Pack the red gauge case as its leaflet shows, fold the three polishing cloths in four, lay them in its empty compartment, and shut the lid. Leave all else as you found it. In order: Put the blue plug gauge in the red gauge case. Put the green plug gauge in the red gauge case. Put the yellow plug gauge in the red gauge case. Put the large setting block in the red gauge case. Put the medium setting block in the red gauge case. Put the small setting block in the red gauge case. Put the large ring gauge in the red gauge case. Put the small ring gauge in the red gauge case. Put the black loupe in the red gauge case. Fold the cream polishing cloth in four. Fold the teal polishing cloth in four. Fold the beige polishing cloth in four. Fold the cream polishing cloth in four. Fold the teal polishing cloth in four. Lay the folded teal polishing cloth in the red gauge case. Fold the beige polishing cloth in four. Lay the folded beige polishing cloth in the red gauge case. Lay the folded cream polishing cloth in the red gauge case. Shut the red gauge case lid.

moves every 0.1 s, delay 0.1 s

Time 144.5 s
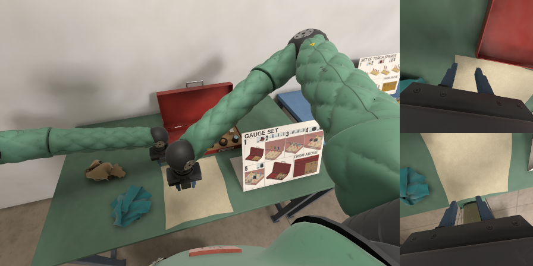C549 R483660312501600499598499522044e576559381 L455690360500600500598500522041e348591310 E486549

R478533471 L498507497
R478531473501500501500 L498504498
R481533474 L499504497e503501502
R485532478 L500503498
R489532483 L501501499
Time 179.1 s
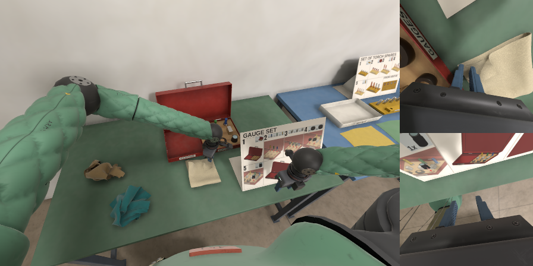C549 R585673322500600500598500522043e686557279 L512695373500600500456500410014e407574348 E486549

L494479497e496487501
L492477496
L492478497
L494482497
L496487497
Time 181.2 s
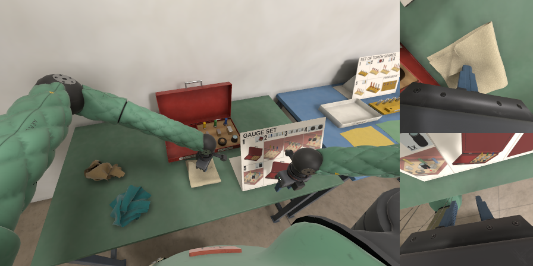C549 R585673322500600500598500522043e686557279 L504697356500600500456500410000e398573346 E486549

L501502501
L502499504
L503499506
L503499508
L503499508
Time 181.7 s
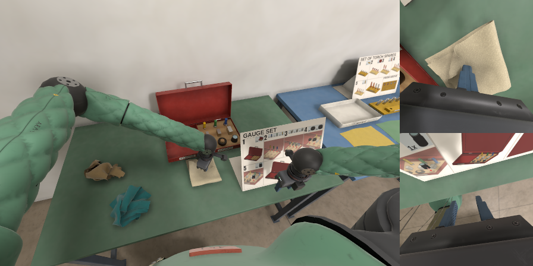C549 R585673322500600500598500522043e686557279 L505698358500600500456500410000e400574346 E486549

L504498508e511501503
L504499507
L503499506
L502499503
hold
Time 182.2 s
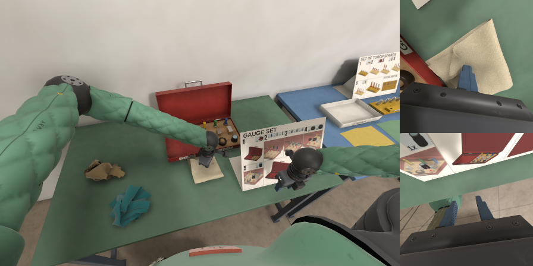C549 R585673322500600500598500522043e686557279 L507698363500600500456500410000e402574347 E486549

hold
hold
L500499499502500499510
L500499499503500498500
L499499499503500498500
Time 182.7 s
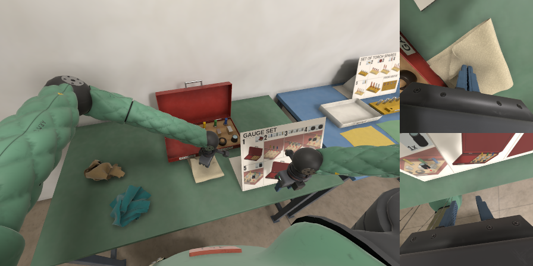C549 R585673322500600500598500522043e686557279 L508698363501600502456503410010e402574347 E486549

L499499499502500499505
hold
L499499499500500500506
L499500499499500500500
L499500499499500501505
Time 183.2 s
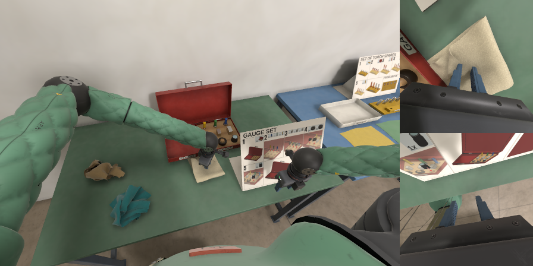C549 R585673322500600500598500522043e686557279 L508698363502600503456504410021e401574346 E486549

L499499499
L499499499499500500504
hold
hold
hold
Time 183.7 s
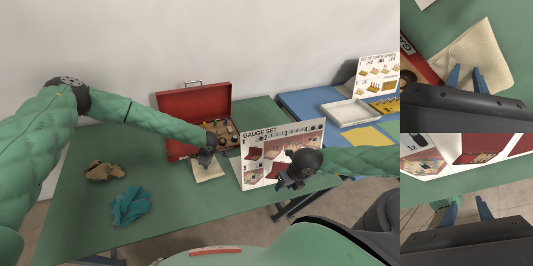C549 R585673322500600500598500522043e686557279 L508698363502600502456502410029e402574347 E486549

hold
L499500498501500500504
hold
L499500499501500500507
hold
L499500499500500500506
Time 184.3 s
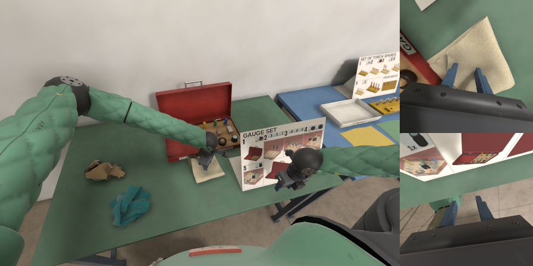C549 R585673322500600500598500522043e686557279 L508698363502600503456504410040e401574347 E486549

hold
L499500498500500501506
hold
L500500498500500500505
hold
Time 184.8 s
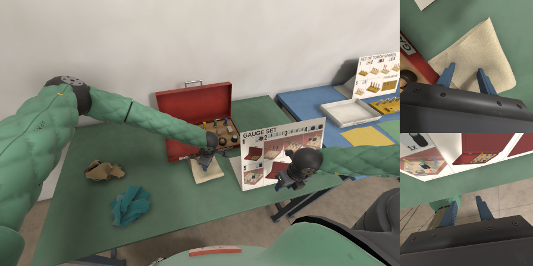C549 R585673322500600500598500522043e686557279 L508698363501600503456503410056e402574347 E486549

hold
L499500499
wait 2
L499500498500500500506
L499500498499500500513
hold
L499501499500500500508
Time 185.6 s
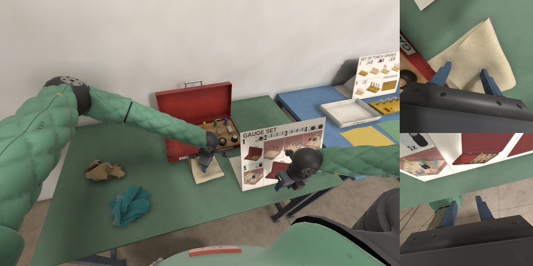C549 R585673322500600500598500522043e686557279 L507698363501600502456502410068e402574347 E486549

hold
L500500498500500500508
hold
L499501498500500500508
hold
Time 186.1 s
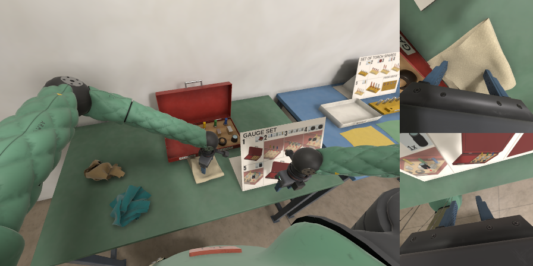C549 R585673322500600500598500522043e686557279 L507698363501600502456502410091e402574347 E486549

L499500498499500500508
hold
L499501498500500500505
hold
L500500498
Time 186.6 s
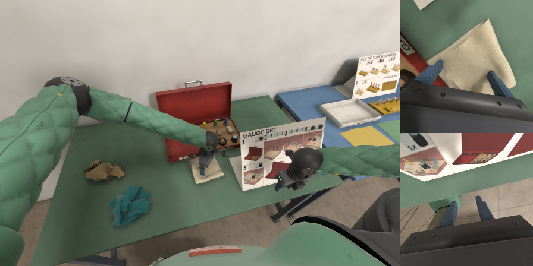C549 R585673322500600500598500522043e686557279 L507698363501600501456502410103e402574347 E486549

L500498498
L499496498
L499489499
L500482499e502490502
L499479499e501488502
